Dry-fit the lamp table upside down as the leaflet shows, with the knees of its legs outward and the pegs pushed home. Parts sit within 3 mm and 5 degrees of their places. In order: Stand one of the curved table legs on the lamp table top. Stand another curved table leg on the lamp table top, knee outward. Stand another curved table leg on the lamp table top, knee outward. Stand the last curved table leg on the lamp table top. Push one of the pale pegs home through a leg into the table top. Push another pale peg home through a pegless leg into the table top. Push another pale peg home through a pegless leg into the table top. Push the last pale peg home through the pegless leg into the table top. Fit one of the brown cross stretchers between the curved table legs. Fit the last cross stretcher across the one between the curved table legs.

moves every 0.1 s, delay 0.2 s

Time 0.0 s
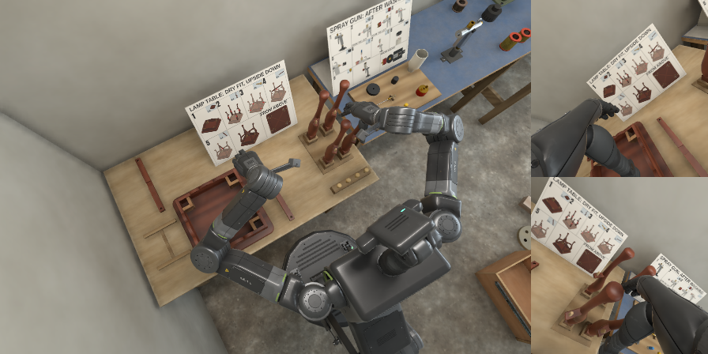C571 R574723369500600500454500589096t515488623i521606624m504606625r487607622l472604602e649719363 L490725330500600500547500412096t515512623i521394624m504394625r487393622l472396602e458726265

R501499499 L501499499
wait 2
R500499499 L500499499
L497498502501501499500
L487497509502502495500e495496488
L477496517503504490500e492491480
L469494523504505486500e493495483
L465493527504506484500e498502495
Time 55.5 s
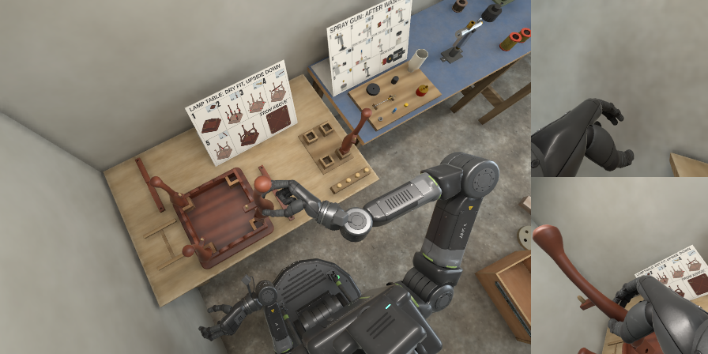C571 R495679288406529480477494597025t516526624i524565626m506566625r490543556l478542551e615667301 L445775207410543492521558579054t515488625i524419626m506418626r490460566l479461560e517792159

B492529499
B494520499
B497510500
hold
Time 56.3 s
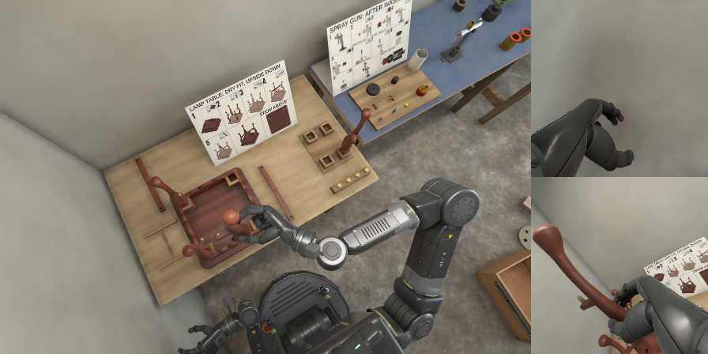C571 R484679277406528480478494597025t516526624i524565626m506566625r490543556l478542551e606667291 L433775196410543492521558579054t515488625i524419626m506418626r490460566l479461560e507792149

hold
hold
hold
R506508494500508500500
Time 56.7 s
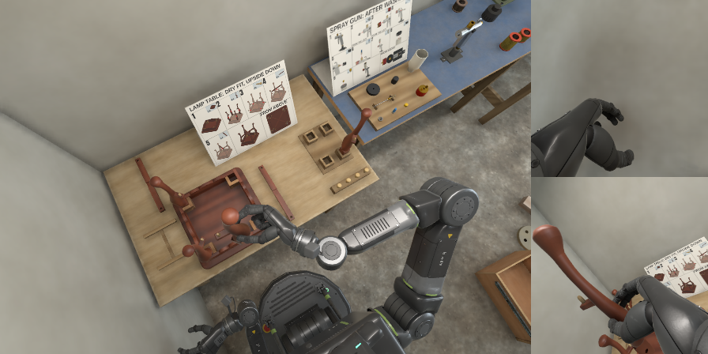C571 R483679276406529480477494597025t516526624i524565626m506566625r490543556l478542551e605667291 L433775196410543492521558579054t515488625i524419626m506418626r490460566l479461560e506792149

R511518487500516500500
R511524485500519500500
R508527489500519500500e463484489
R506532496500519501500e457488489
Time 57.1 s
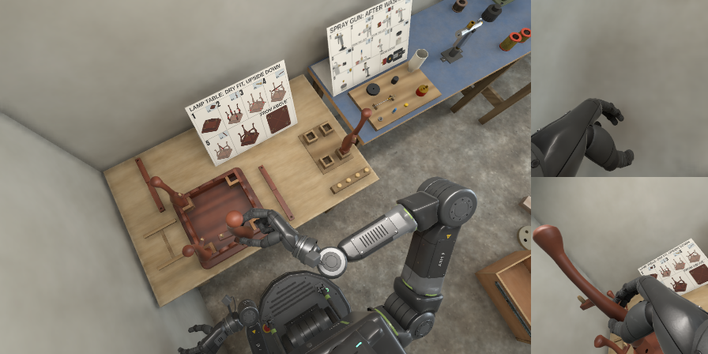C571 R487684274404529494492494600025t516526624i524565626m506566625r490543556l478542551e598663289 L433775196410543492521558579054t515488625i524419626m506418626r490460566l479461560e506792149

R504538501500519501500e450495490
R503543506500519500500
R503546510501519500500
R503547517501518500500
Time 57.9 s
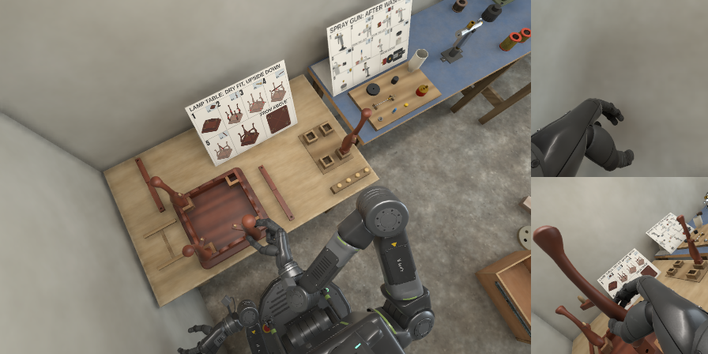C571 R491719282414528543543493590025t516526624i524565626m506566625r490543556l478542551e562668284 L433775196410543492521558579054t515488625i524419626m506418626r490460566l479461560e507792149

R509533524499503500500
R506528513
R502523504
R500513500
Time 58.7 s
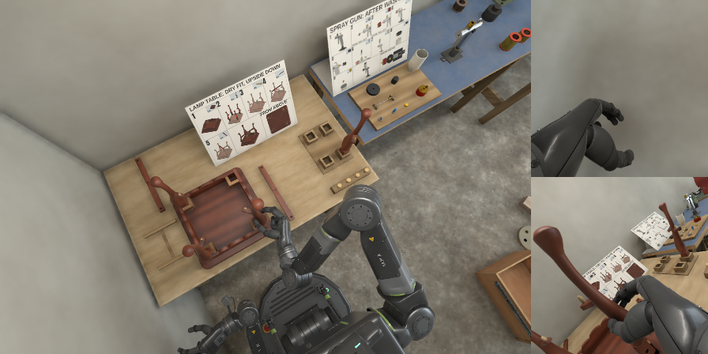C571 R495739295418528549550494587025t516526624i524565626m506566625r490543556l478542551e559679289 L433775196410543492521558579054t515488625i524419626m506418626r490460566l479461560e507792149

hold
R501499500
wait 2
R501500500
R501502500
R501504501501500500500
R501504501
R501504501501499500500
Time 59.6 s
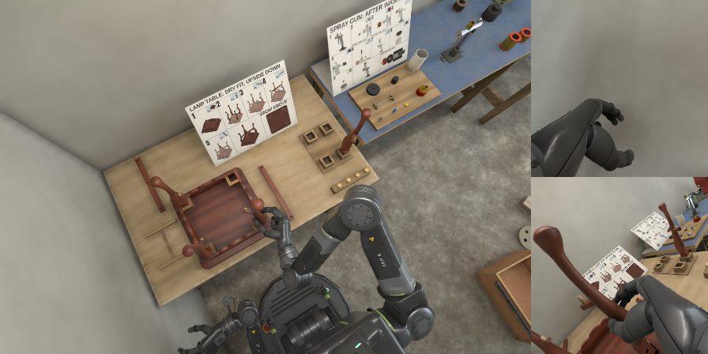C571 R495740295418528549550494587025t516526624i524565626m506566625r490543556l478542551e558680290 L433775196410543492521558579054t515488625i524419626m506418626r490460566l479461560e507792149

R501504500
R502503500
R503501500
R504499499
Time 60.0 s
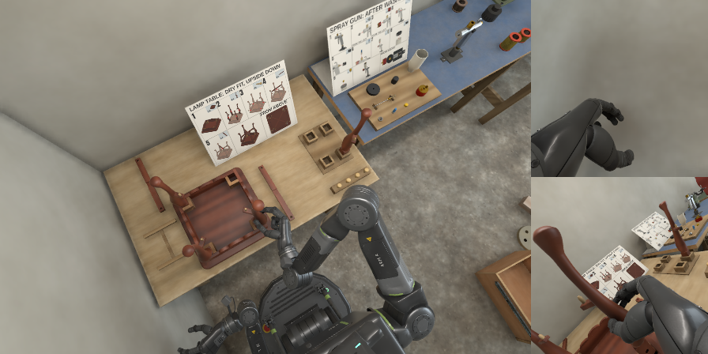C571 R495742295417528549549493587025t516526624i524565626m506566625r490543556l478542551e558681290 L433775196410543492521558579054t515488625i524419626m506418626r490460566l479461560e507792149

R505499499
R505499499
R505499499
R504500499
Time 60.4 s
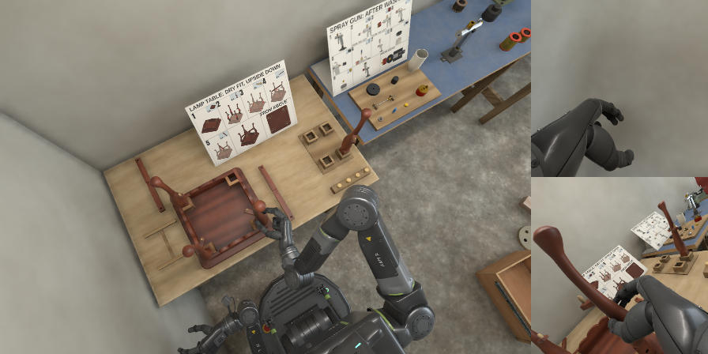C571 R497742295417528549549493587025t516526624i524565626m506566625r490543556l478542551e558681290 L433775196410543492521558579054t515488625i524419626m506418626r490460566l479461560e507792149

R502501500
R500503500
R499504500
R499504500
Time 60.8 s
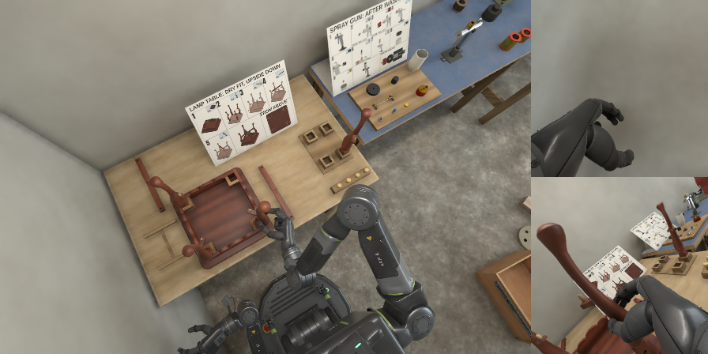C571 R498743294417527549549493587025t516526624i524565626m506566625r490543556l478542551e558681290 L433775196410543492521558579054t515488625i524419626m506418626r490460566l479461560e507792149

R499504501
R499505501
R499505500
R499504500t501519495m499489496
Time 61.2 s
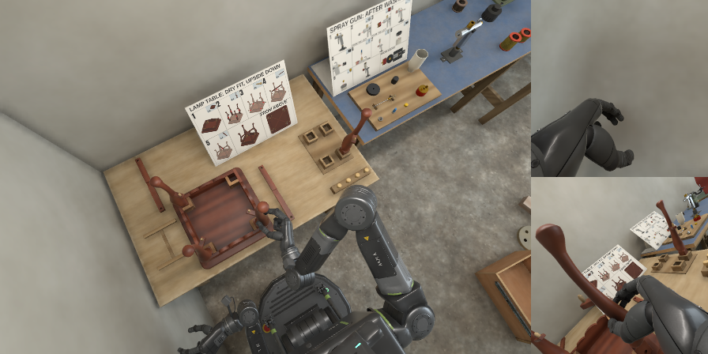C571 R497745295417528549549493587025t516526624i524565626m506566625r490543556l478542551e557683290 L433775196410543492521558579054t515488625i524419626m506418626r490460566l479461560e507792149

R500504500
R501505500
R501505500
R500505500
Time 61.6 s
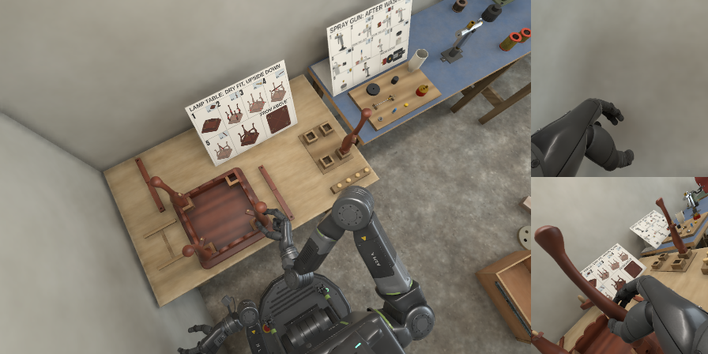C571 R497748295417528549549493587025t516525624i524565626m506565625r490543556l478542551e555685291 L433775196410543492521558579054t515488625i524419626m506418626r490460566l479461560e506792149

R500505500
R501505500
R501504501
R501504501
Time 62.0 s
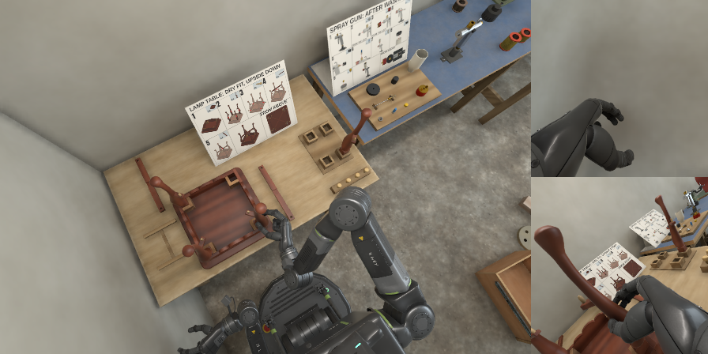C571 R496750294417528549549493587025t516525624i524564626m505565625r490543556l478542551e554687291 L433775196410543492521558579054t515488625i524419626m506418626r490460566l479461560e507792149

R501505500
R501505500
R500503500
R500503500
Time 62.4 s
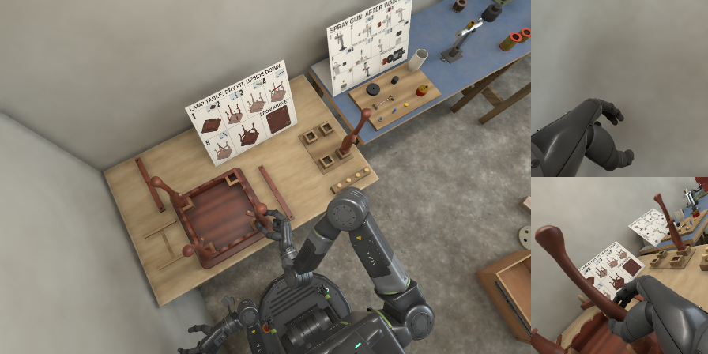C571 R497753295417528549549493587025t516525624i524564626m505565625r490543556l478542551e553689291 L433775196410543492521558579054t515488625i524419626m506418626r490460566l479461560e507792149

R501503500
R501502500
hold
Rt500520494m500490496
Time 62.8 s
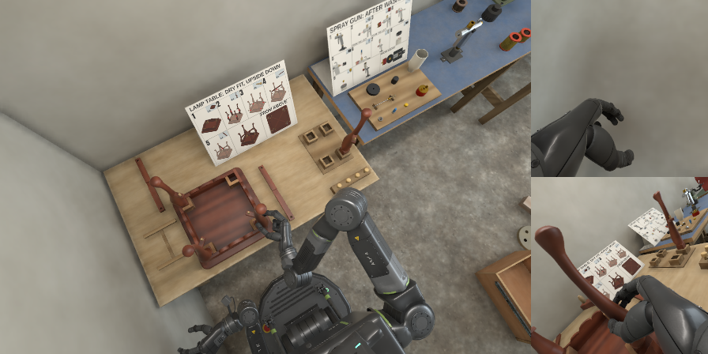C571 R497754295417527549549493587025t516525624i524564626m505565625r490543556l478542551e553691291 L433775196410543492521558579054t515488625i524419626m506418626r490460566l479461560e507792149

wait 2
R500500500t500513497i499494498m500494497
Rt500503500i500499500m500498500
Rt500499500i500501500m500501500
Rt500499500i500502500m500501500
Rt500499500i500502500m500502500
Rt500498500i500503500m500503500
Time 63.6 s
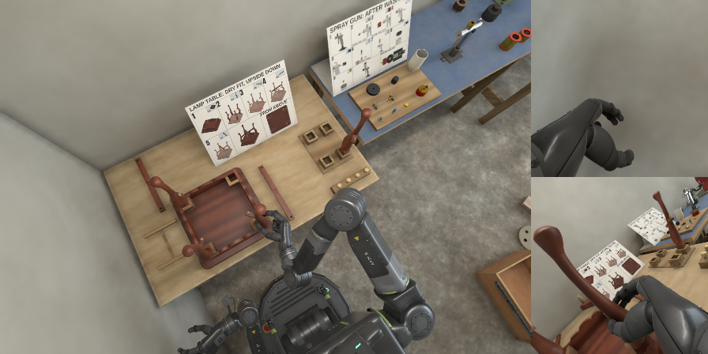C571 R496755295417528549549493587029t516523625i524566626m506567625r490543556l478542551e553691291 L433775196410543492521558579054t515488625i524419626m506418626r490460566l479461560e507792149

Rt500494500i500508500m500507500r500499502l500499501
Rt499489500i500513500m500512500r500497503l500499504
Ri500512500m500511500r500498506l500499503
Rt499495500r500499504l501499505
Rl501499504
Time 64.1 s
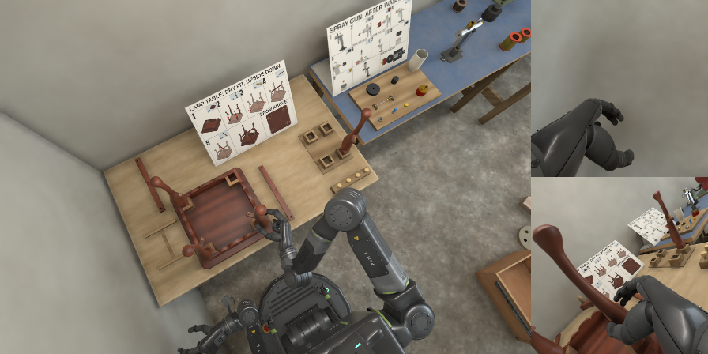C571 R496755295417528549549493587047t515515625i524577626m506577626r490540558l478541554e553691291 L433775196410543492521558579054t515488625i524419626m506418626r490460566l479461560e506792149

Rr500500502l500500503
R504499498r500500502l500500502
R512496494r500500502
R520492490499501500500r500500502
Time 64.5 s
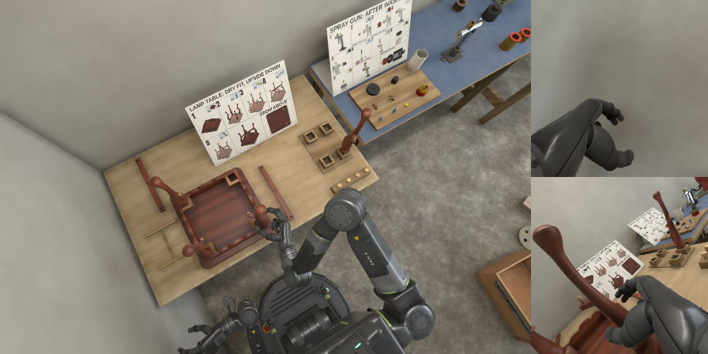C571 R497755295417528549549493587054t515512625i524582626m506581625r490540563l478540558e553691291 L433775196410543492521558579054t515488625i524419626m506418626r490460566l479461560e506792149

R526489488496502500500r500500502e509490503
R529487492492503500500r500500502l501499501e520486506
R528486507488504499500
R524485525484505498500t501502500i499499500m500499500
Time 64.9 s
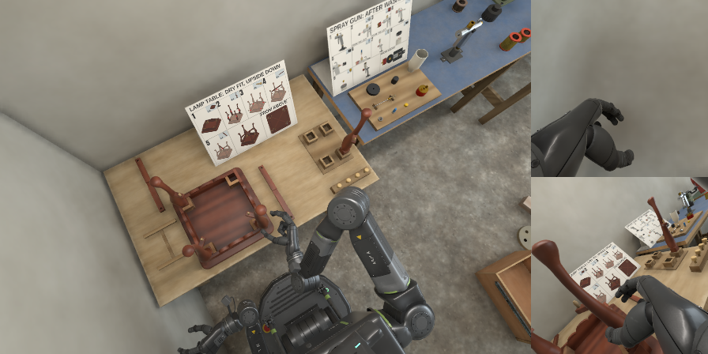C571 R506751290418530549550496586054t515512625i524582626m506581625r490540565l478540559e558687293 L433775196410543492521558579054t515488625i524419626m506418626r490460566l479461560e506793149

R522485540483505498500t501506499i499497499m500497499r500500499l500500499
R520484548484504499500t500501500i500499500m501500500r500501500l500501500
R517485551487503500500r500500501
R516484551489502501500m500501500r500500501e574506501
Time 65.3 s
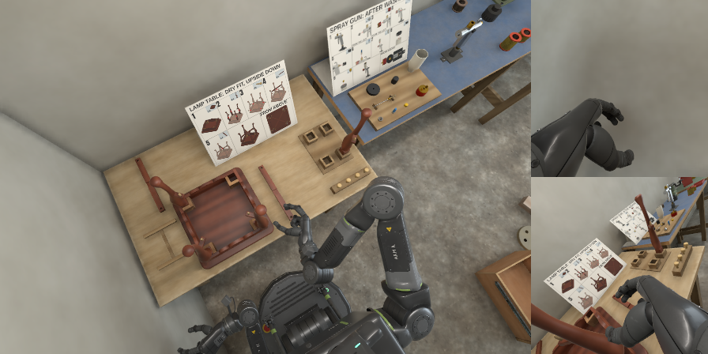C571 R516746302422543547557514581049t515516624i523579625m506579625r490540566l479539559e588677297 L433775196410543492521558579054t515488625i524419626m506418626r490460566l479461560e506793149

R516484550491501501500e568520501
R519483551493500501500l500499500e559520496
R522482548497499502500e552521493
R526479542501497503500e552522489
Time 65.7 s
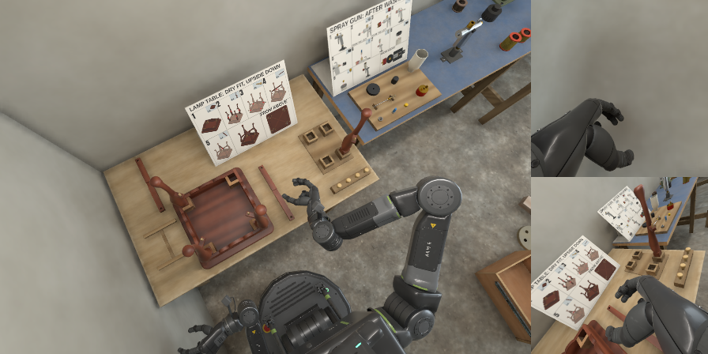C571 R523740324423548541558528577052t515514625i524580626m506580625r490540566l479540560e617682297 L433775196410543492521558579054t515488625i524419626m506418626r490460566l479461560e506792148

R533477532506494504500e554527483
R538476523510491505500e559534476
R540478512513490506500
R539482504514490507500
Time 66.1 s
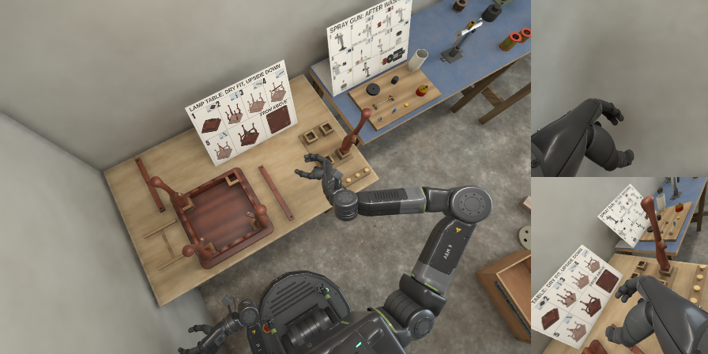C571 R536730340418543537551528581052t515514625i524580626m506580625r490540566l478539560e640694289 L433775196410543492521558579054t515488625i524419626m506418626r490460566l479461560e506792149

R537486499515490508500
R537491498514489508500
R538495499514489508500
R540499502513489508500
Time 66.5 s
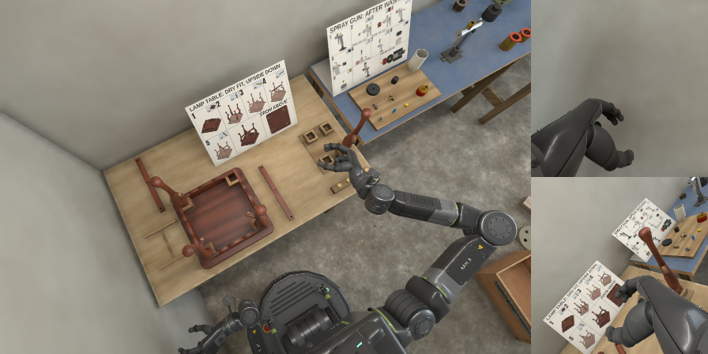C571 R552723342409526531536514592052t515513625i524580626m506580625r490540566l478539560e661710273 L433775196410543492521558579054t515488625i524419626m506418626r490460566l479461560e506792149

R543505507513488507500e519531460
R546510513512488507500
R545515520510489506500
R543520526507490504500e501489502
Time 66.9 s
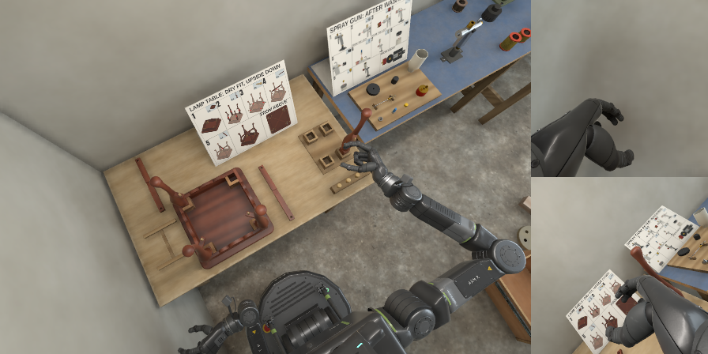C571 R571723343402511519519498598052t515513625i524580626m506580625r490540566l478539560e670723256 L433775196410543492521558579054t515488625i524419626m506418626r490460566l479461560e506792148

R539521529506491503500e496481516
R536523532505493502500e490483526
R532526535504493500500
R529526535504493499500
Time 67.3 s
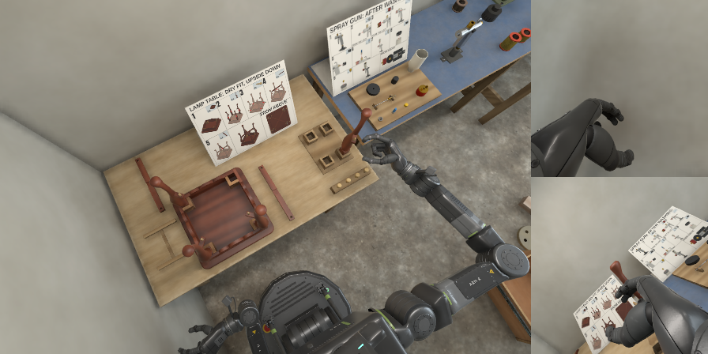C571 R590732354400504506505488599052t515513625i524580626m506580625r490540566l478539560e668717261 L433775196410543492521558579054t515488625i524419626m506418626r490460566l479461560e506792148

R524527535503494498500
R520527534502495497500
R509525529502495496500
R499523525502495496500
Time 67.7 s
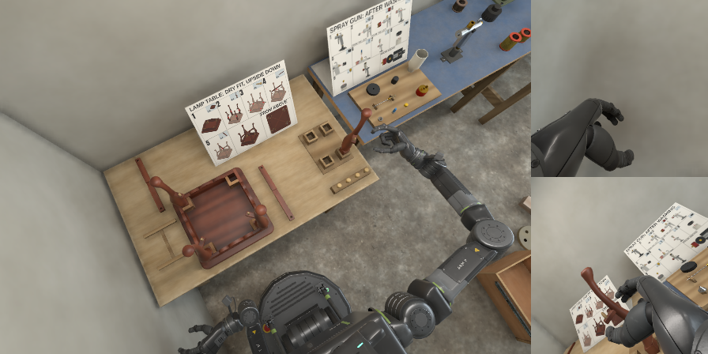C571 R602744368400506496495483598052t515513625i524580626m506580625r490540566l478539560e654715280 L433775196410543492521558579054t515488625i524419626m506418626r490460566l479461560e506792148

R491520521502495496500
R481514511501496496500
R476508502501498497500
R484502499
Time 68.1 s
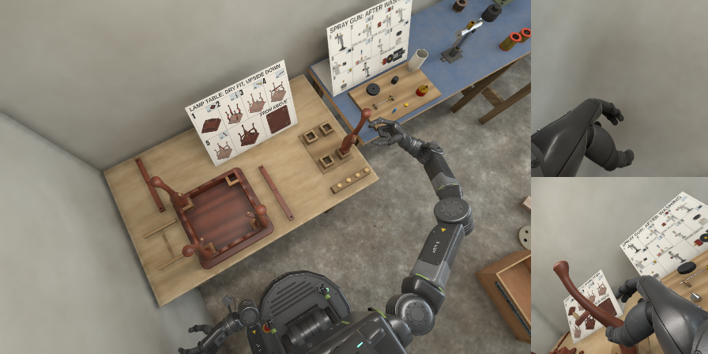C571 R602754378402513488486480597052t515513625i524580626m506580625r490540566l478539560e638723293 L433775196410543492521558579054t515488625i524419626m506418626r490460566l479461560e506792148

hold
hold
R498499500
R491498499
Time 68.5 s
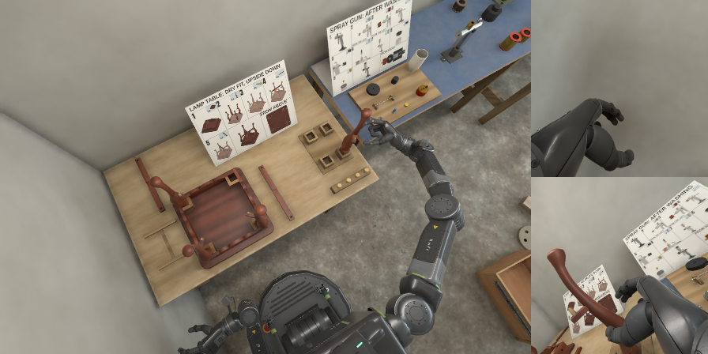C571 R597756378402514487485480597052t515513625i524580626m506580625r490540566l478539560e638723293 L433775196410543492521558579054t515488625i524419626m506418626r490460566l479461560e506792148

R483498497500500499500
R479499497
R480500497
R482501497
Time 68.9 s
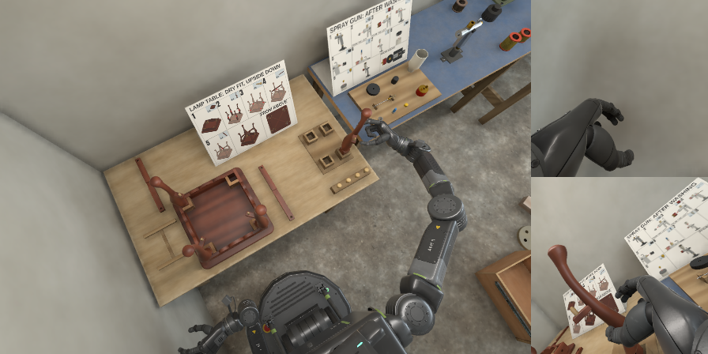C571 R591756378402515488485480597052t515513625i524580626m506580625r490540566l478539560e639721293 L433775196410543492521558579054t515488625i524419626m506418626r490460566l479461560e506792148

R487500498t500503500i500497500m500498501
R492500499t500509500i500491500m500492501
R496500499t500512500i500487500m500488500
Rt500512500i500487500m500487500
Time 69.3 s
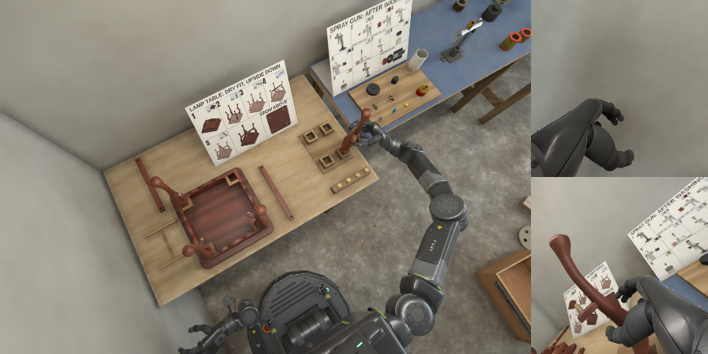C571 R585756377402515488485480597046t515517625i524577626m506578626r490540566l478539560e639720293 L433775196410543492521558579054t515488625i524419626m506418626r490460566l479461560e506792148

Rt500511500i500486500m500487500
Rt500511500i500493500m500488500
Rt501505498i499497498m500498498r500500499
Rt501514495i498496497m500497496r500500497l501501498
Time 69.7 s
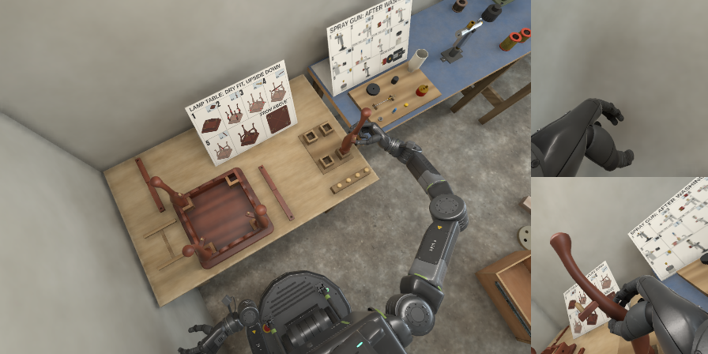C571 R585756377402515488485480597025t515524626i525564627m506565627r490540566l478539560e639720293 L433775196410543492521558579054t515488625i524419626m506418626r490460566l479461560e506792148

R499498500t502522493i498492497m499493495
R499493500t502521493i499490497m499491496r500500497l501501497
R499486499t502520494i499489497m499490496r500500497
R499480499r500500497l500500498
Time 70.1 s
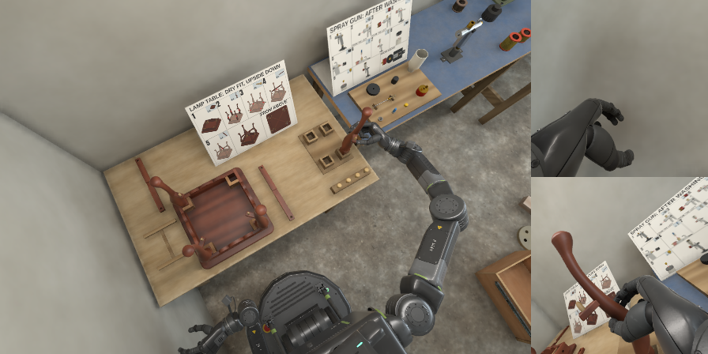C571 R585756377402515487485480597024t515527624i524565625m506566625r490540563l479540558e639719293 L433775196410543492521558579054t515488625i524419626m506418626r490460566l479461560e506792148

R500475499r500500497l500500498
R499471499r500500497l500500498
R500470500
R499480499r500501497l500501498
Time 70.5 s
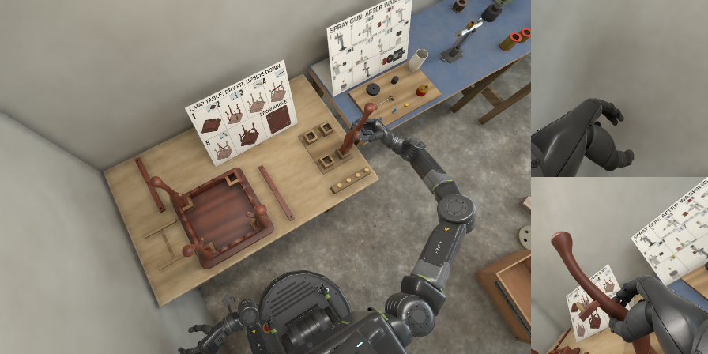C571 R585746377402515488485480597023t514527624i524565625m506566625r490540560l479540555e643715290 L433775196410543492521558579054t515488625i524419626m506418626r490460566l479461560e506792148

R500492499
hold
R499499500r500501499l500501498
hold
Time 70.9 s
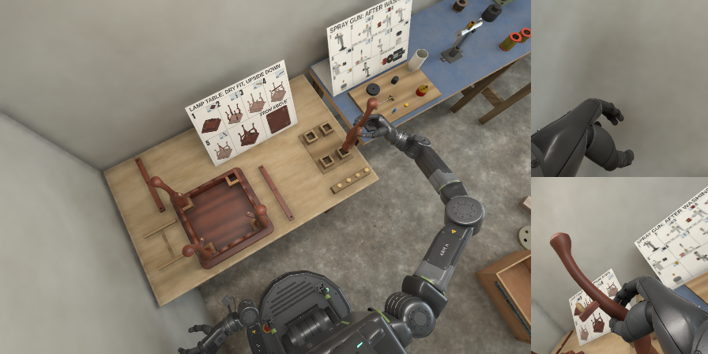C571 R585741377402515488485480597023t514527624i524565625m506566625r490541557l478541553e645713289 L433775196410543492521558579054t515488625i524419626m506418626r490460566l479461560e506792148

hold
R498498499m500490497r499501499
R497498498
hold
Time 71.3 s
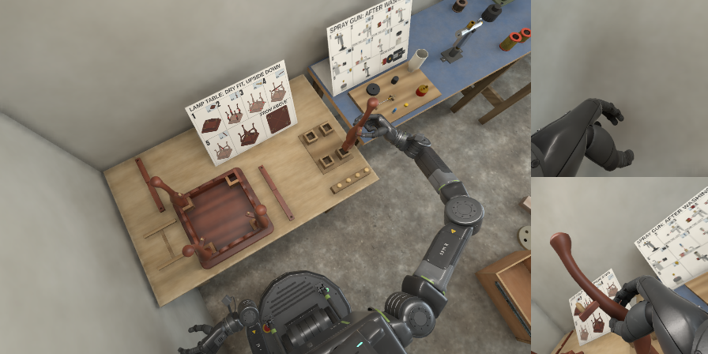C571 R585741377402515487485480597023t514527624i524565625m506566625r490542556l478542551e644713289 L433775196410543492521558579054t515488625i524419626m506418626r490460566l479461560e506792148

hold
hold
R485497494500501500500
R469496486500502500500
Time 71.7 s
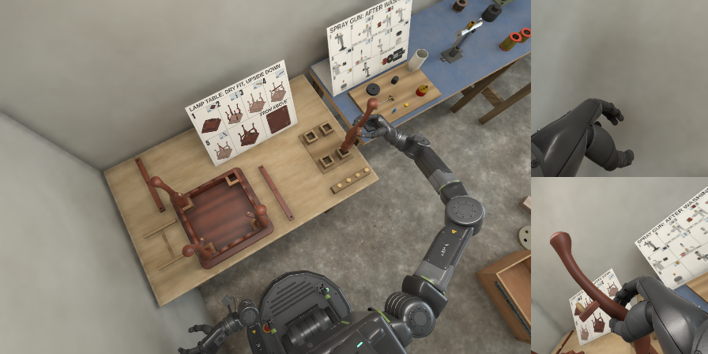C571 R584741377402515487485480597023t514527624i524565625m506566625r490542556l478542551e645713289 L433775196410543492521558579054t515488625i524419626m506418626r490460566l479461560e506792148

R457494481500503500500
R453494480500504500500
R450495480500503500500
R448496481500503500500
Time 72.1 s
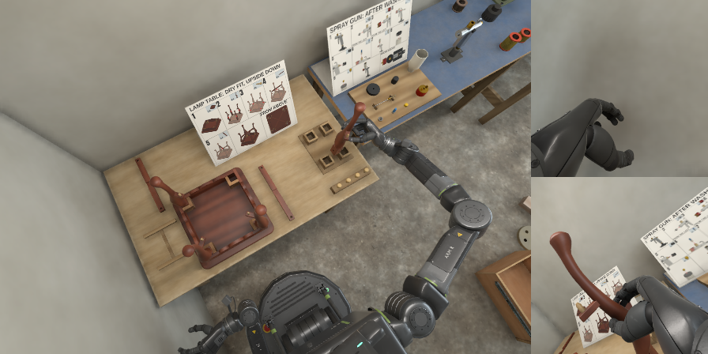C571 R568739370401515492489480597023t514527624i524565625m506566625r490542556l478542551e648712286 L433775196410543492521558579054t515488625i524419626m506418626r490460566l479461560e506792148

R447497483
R446498485e485506512
R446499488e480507515
R445499490501499500500
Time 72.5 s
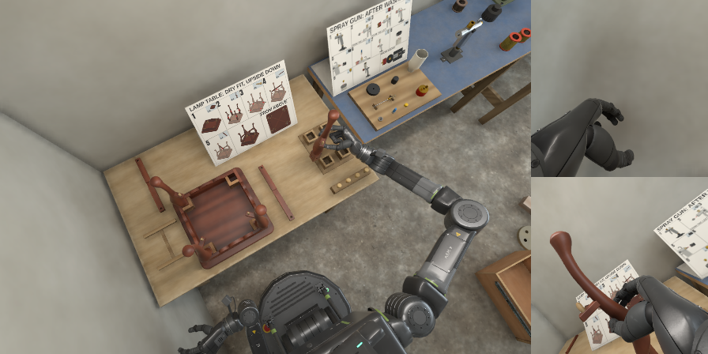C571 R546739363401515494492480598023t514527624i524565625m506566625r490542556l478542551e645714289 L433775196410543492521558579054t515488625i524419626m506418626r490460566l479461560e506792149

R446499492501498500500
R446499493500498500500
R446497492500498499500
R446496490500498499500e464505515
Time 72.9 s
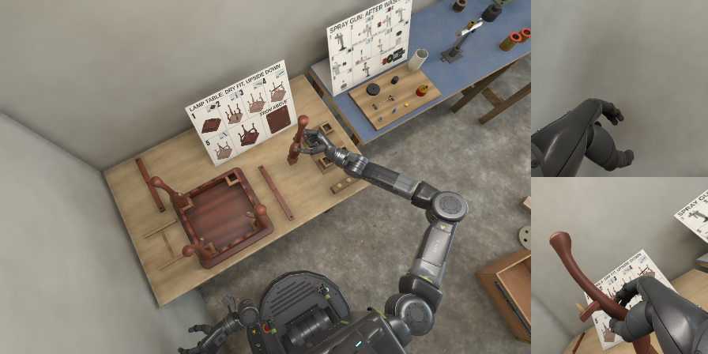C571 R522739360401515492489480597023t514527624i524565625m506566625r490542556l478542551e632719297 L433775196410543492521558579054t515488625i524419626m506418626r490460566l479461560e506793149

R447494489501498500500e462497514
R448492488501499500500e461491513
R448492485e459485512
R449490483e457480510
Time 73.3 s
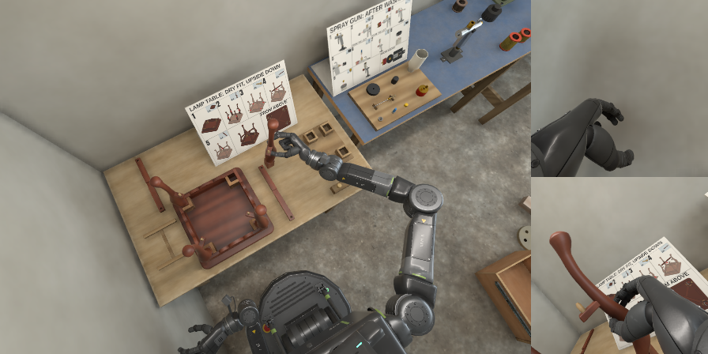C571 R499737355402515489486479597023t514527624i524565625m506566625r490542556l478542551e616719303 L433775196410543492521558579054t515488625i524419626m506418626r490460566l479461560e507792148

R450489482
R452490481
R456495481499501499500
R464502483499502499500t504520494i498489497m500490496r500501500
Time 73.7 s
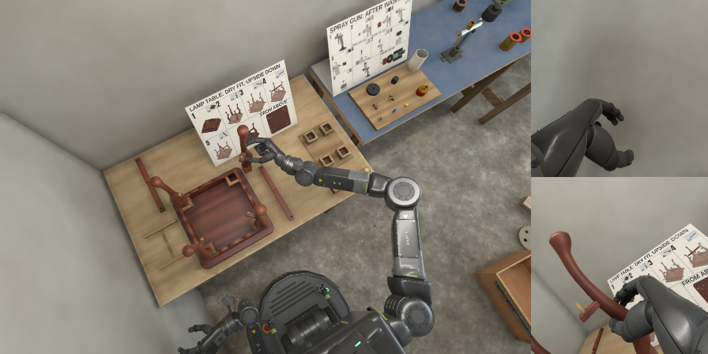C571 R477733348402515489486479597023t514527624i524565625m506566625r490542556l478542551e598712306 L433775196410543492521558579054t515488625i524419626m506418626r490460566l479461560e506793149

R478510489
R492516495500501500500
R500512499
hold
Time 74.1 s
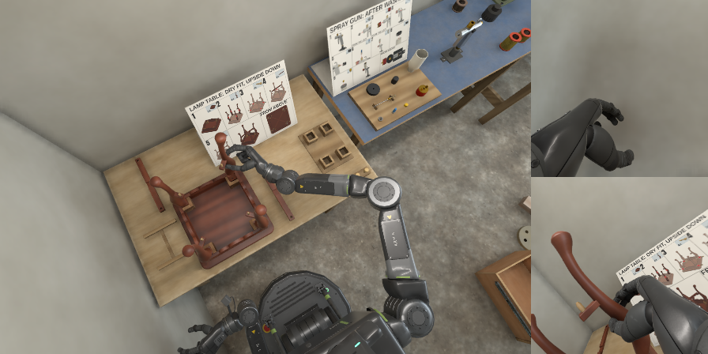C571 R467738344402517491488480597023t515527624i524565626m506566625r490543556l478542551e587712306 L433775196410543492521558579054t515488625i524419626m506418626r490460566l479461560e506793149

hold
hold
hold
hold
R502499499
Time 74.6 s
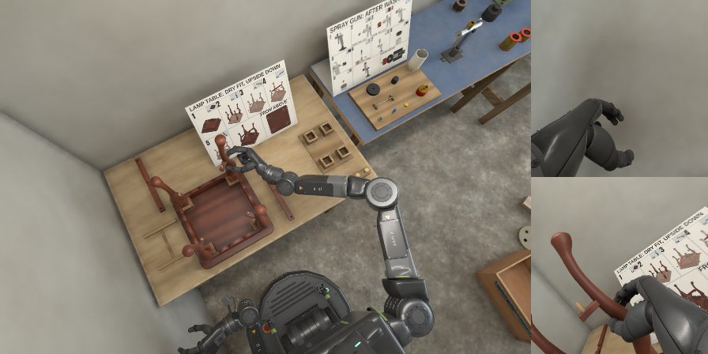C571 R467739344402516491488480597023t515527624i524565626m506566625r490543556l478542551e587713306 L433775196410543492521558579054t515488625i524419626m506418626r490460566l479461560e506793149

hold
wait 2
R500499500
R500501500
R500503500501500501500
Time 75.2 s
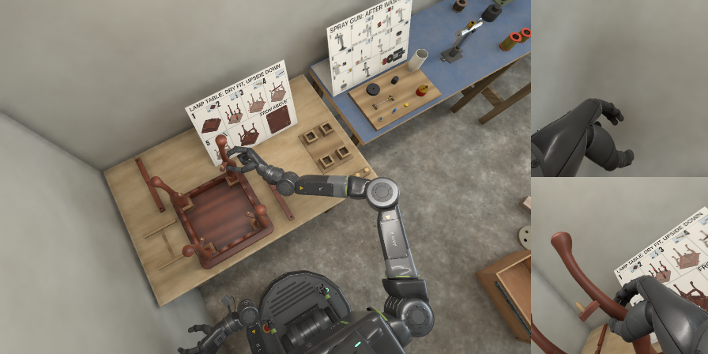C571 R467739344402516491488480597023t515527624i524565626m506566625r490543556l478542551e587713306 L433775196410543492521558579054t515488625i524419626m506418626r490460566l479461560e506793149

R500503500
R500502500
R500502499
R500502499
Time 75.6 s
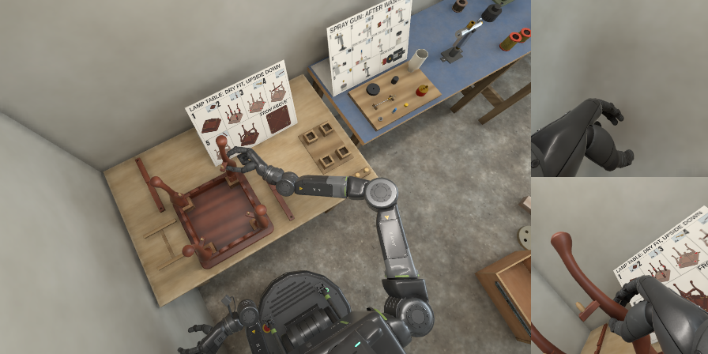C571 R467741344402515491488480597023t515527624i524565626m506566625r490543556l478542551e587715306 L433775196410543492521558579054t515488625i524419626m506418626r490460566l479461560e506793149

R501501501
R501499503
R502498504
R502498503
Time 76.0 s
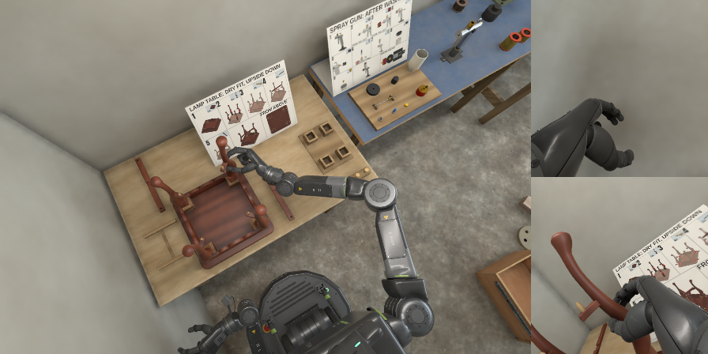C571 R467742345402516491488480597023t515527624i524565626m506566625r490543556l478542551e587716306 L433775196410543492521558579054t515488625i524419626m506418626r490460566l479461560e506793149

R502499503
R501499503
R501500501t502520494
R500502499
